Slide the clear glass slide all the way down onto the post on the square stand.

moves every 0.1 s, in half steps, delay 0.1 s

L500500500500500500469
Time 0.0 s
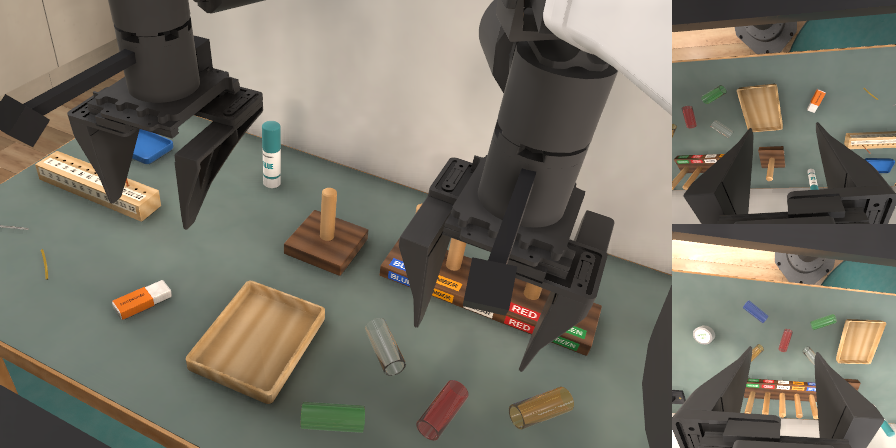C540 R531588324499600501410498544075 L467588358502600499412502547075

L520502500497494497500
L548508499492486492500
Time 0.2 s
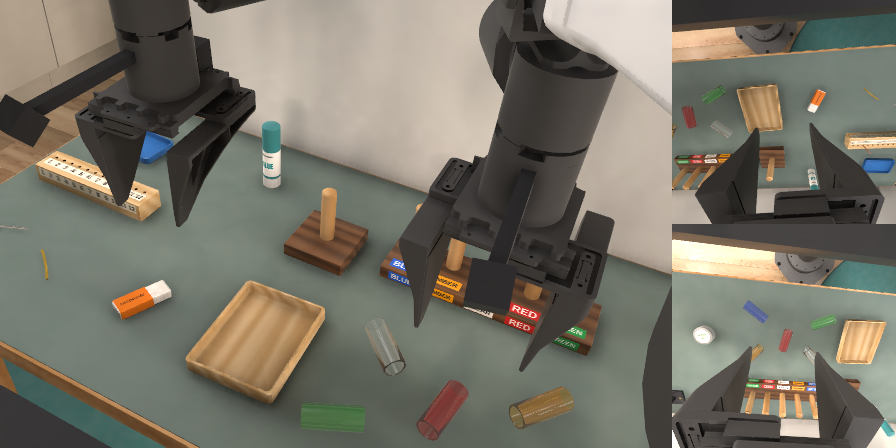C540 R531588324499600501410498544075 L467588358502600499412502547049

L582516500485476489500
L615526505479466489500
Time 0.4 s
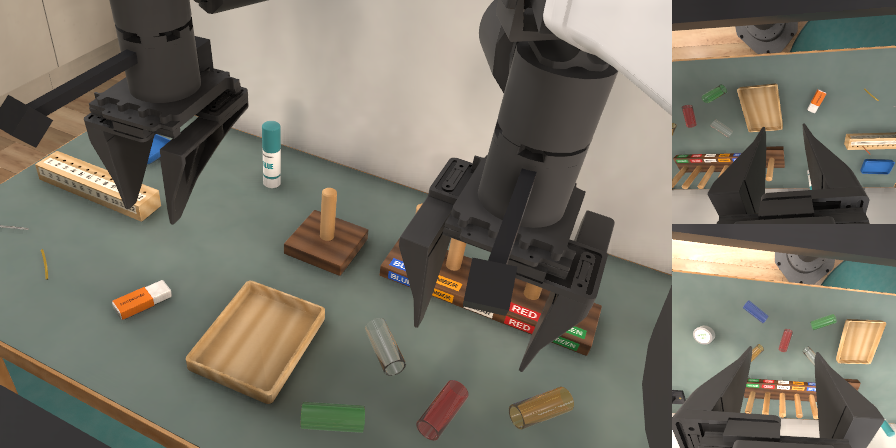C540 R531588324499600501410498544075 L469589358502600498411503545044

L633536504472458488500
L641542500467452491500
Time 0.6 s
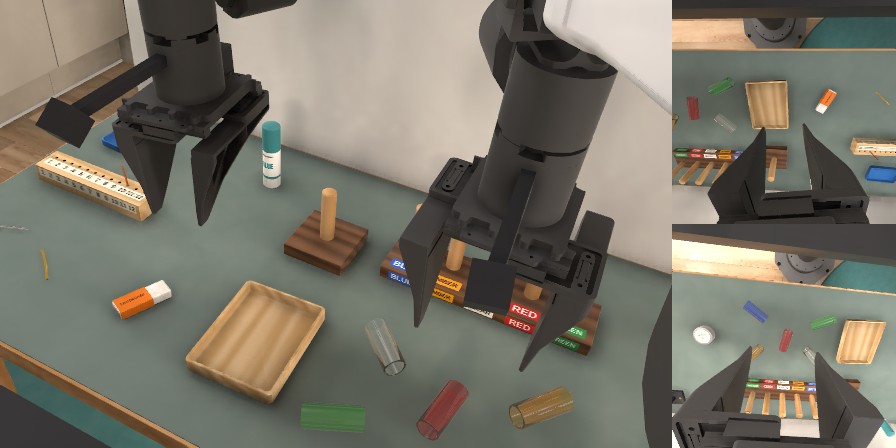C540 R531588324499600501410498544075 L476590359504600494408506538044

L642548497464448493500
L645554496463446495500
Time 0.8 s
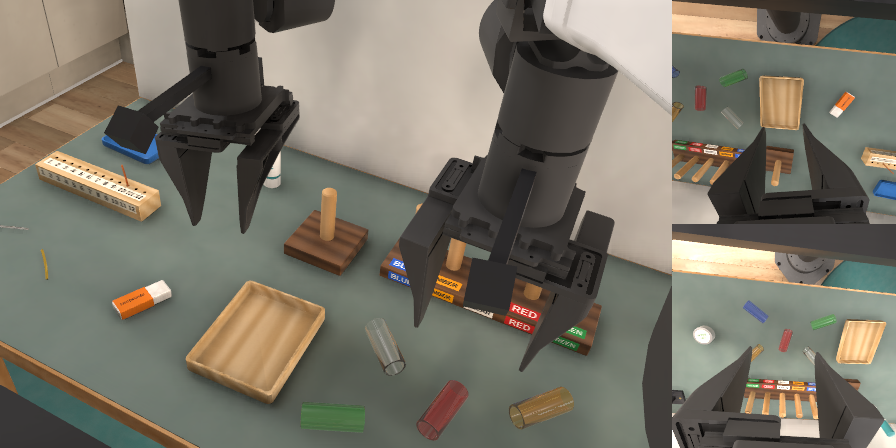C540 R531588324499600501410498544075 L482593359505599489405508531044

L641562494461446499500
L638570493461446501500
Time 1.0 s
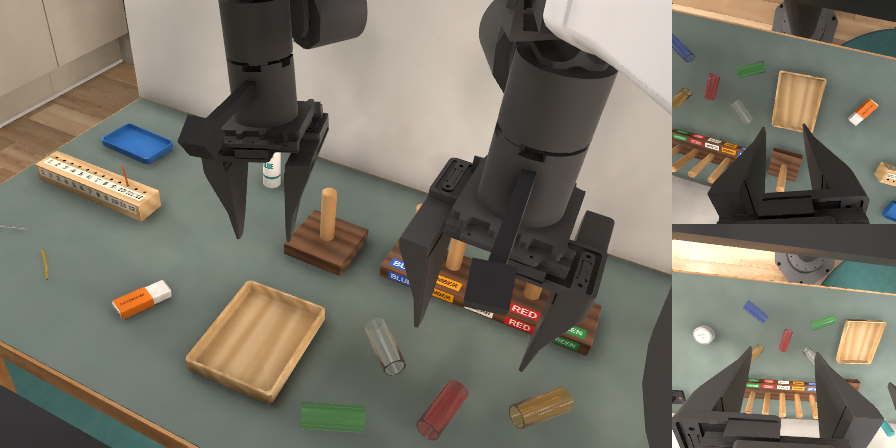C540 R531588324499600501410498544075 L492597361508598483403511520044

L629576493462448502500
L620578494462450503500
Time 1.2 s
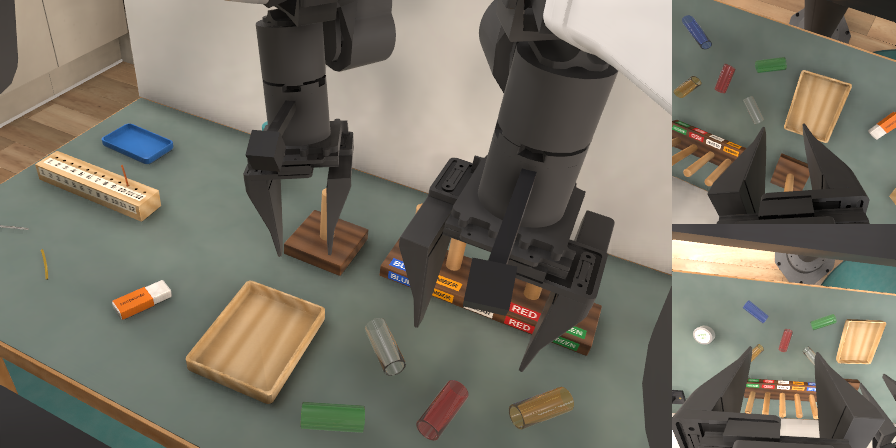C540 R531588324499600501410498544075 L501601361510597476401512507044

L611578494467454501500
L605576498470460498500
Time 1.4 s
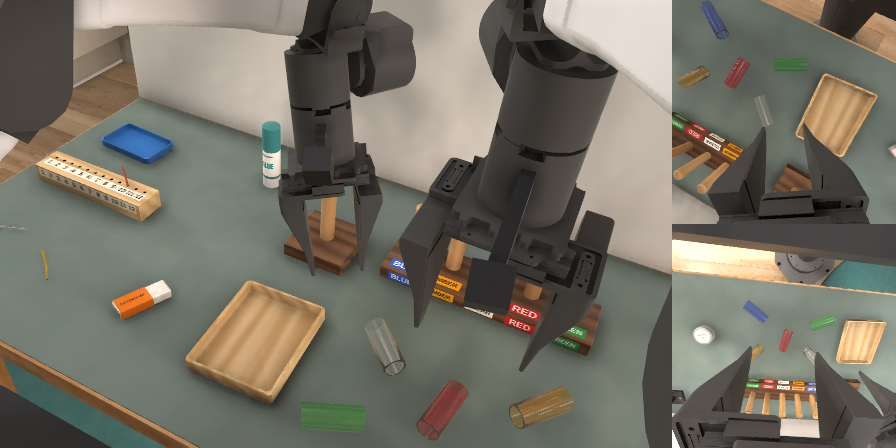C540 R531588324499600501410498544075 L511609362513594469401511493044

L588572496477466497500
L573570496483474495500
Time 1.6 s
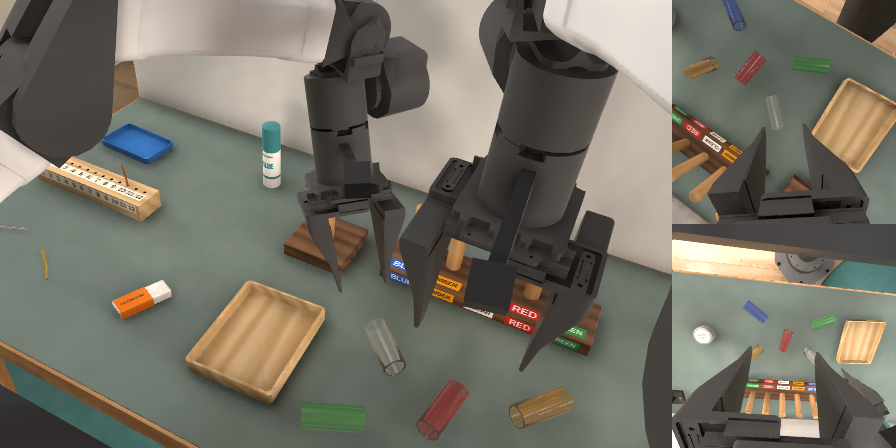C540 R531588324499600501410498544075 L517614362515592464402509483044

L550566490486482498500
L526568485488488504500
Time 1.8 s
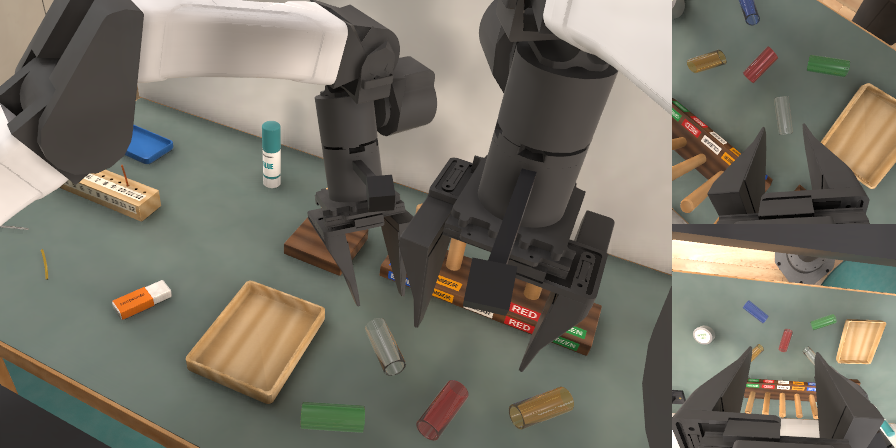C540 R531588324499600501410498544075 L521618362517591462403509477044

L514558486490492504500
L510544487
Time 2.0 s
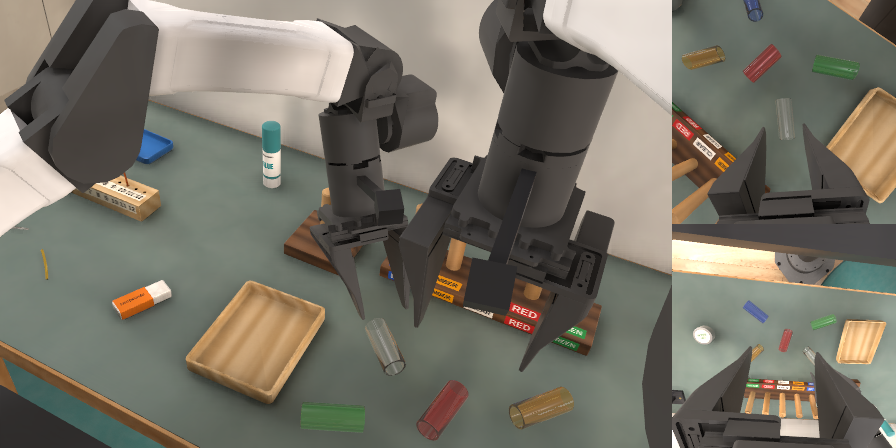C540 R531588324499600501410498544075 L522622362517590460404507475044

hold
hold
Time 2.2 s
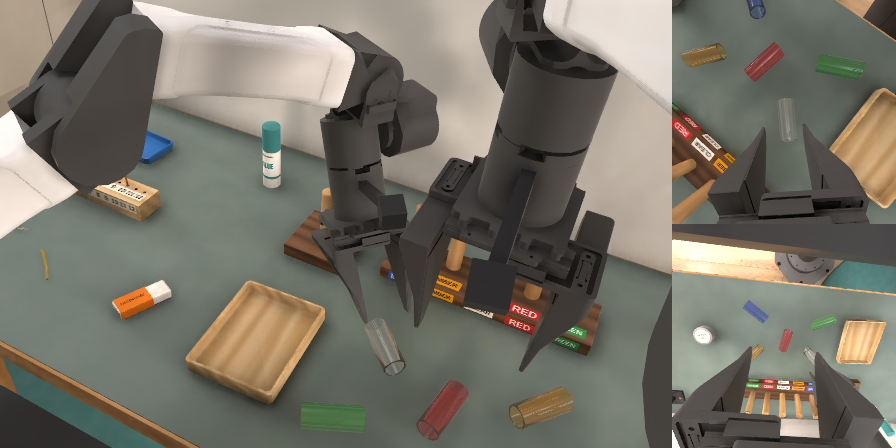C540 R531588324499600501410498544075 L523623362518590460404507474044

L506526492496500500500
L508508506502504490500
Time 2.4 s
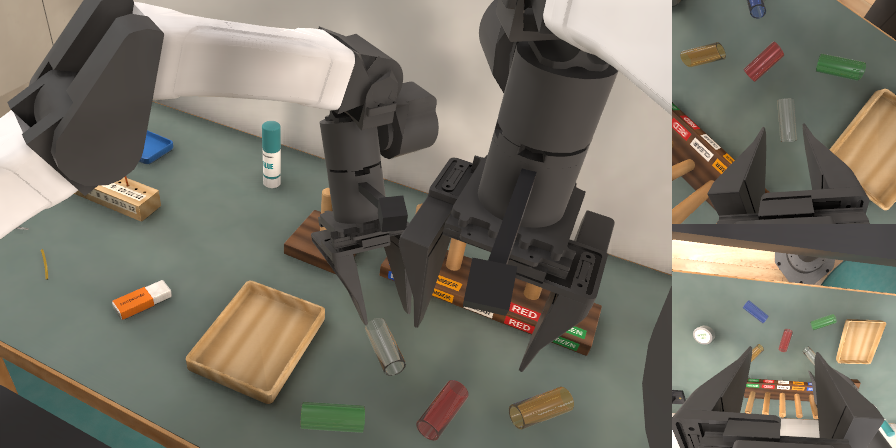C540 R531588324499600501410498544075 L523624362518590460404507473044

L509500519506506481500
L501534518504508484500
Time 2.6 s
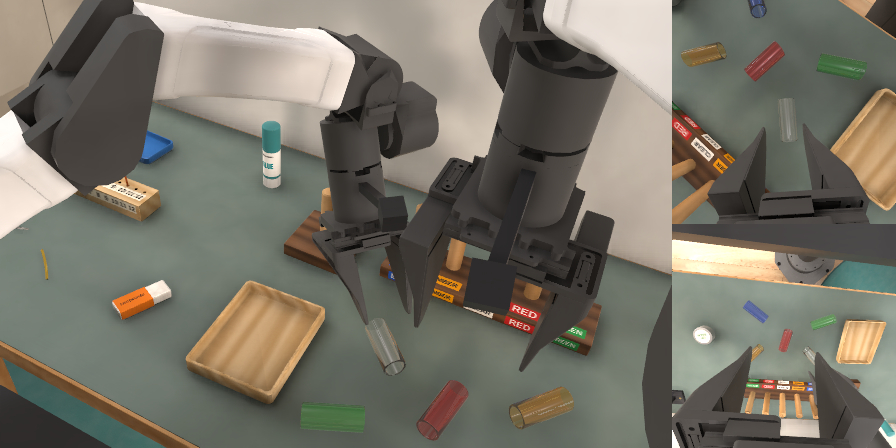C540 R531588324499600501410498544075 L523624362519590460404508473044

L494566510499508491500
L494568508
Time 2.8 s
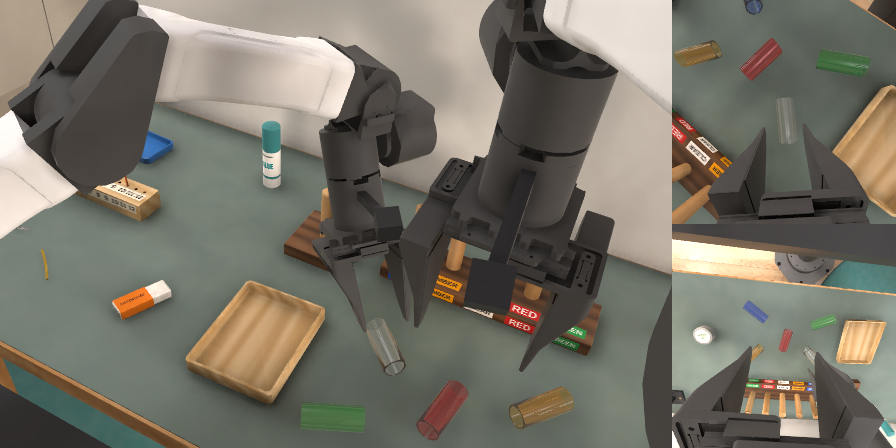C540 R531588324499600501410498544075 L522627362519590460404509475044

L499564508498502495500
L498560504
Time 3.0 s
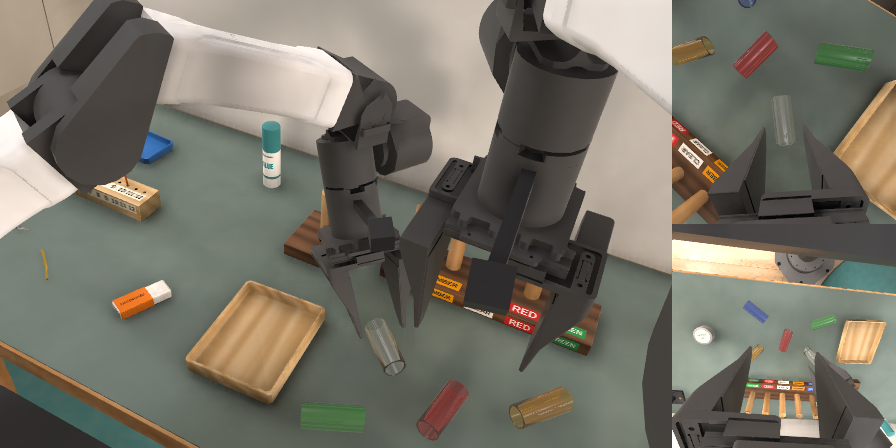C540 R531588324499600501410498544075 L522630363519590461403510476044

L499554502496500498477
hold
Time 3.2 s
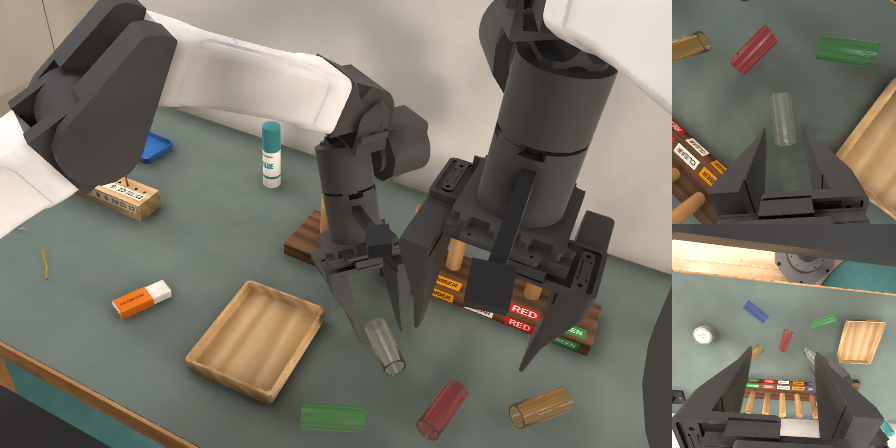C540 R531588324499600501410498544075 L522632363520590461403511476042

L496540498
hold
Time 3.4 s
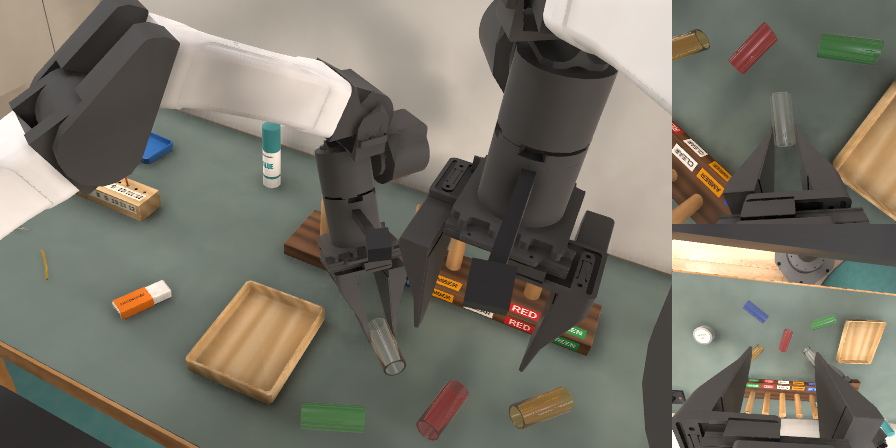C540 R531588324499600501410498544075 L522633363521590461404512476025

hold
L499492508503504497496
L502446520512506492500
L504404532522514483500
